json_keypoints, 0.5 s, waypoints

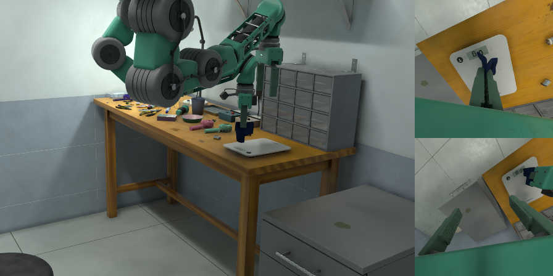R 398 57 1013, 0 1 -100, 0 100 1, 104. L 399 254 832, 0 0 -100, 30 96 0, 3. Base. Camera -204 -1358 1254, 27 93 -26, 96 -27 3
{"right": {"points": [398.3, 56.4, 1132.7, 398.2, -4.9, 1012.3, 398.2, 119.1, 1013.1]}, "left": {"points": [398.1, 253.3, 952.3, 402.0, 264.5, 832.3, 395.2, 242.5, 832.2]}, "base": [0.0, 0.0, 0.000]}

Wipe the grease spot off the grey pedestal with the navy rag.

{"right": {"points": [399.8, 50.8, 1133.0, 399.8, -11.1, 1013.0, 399.8, 112.9, 1013.1]}, "left": {"points": [399.7, 246.6, 951.9, 403.2, 256.1, 831.9, 397.3, 237.0, 831.9]}, "base": [5.7, -71.2, -0.215]}
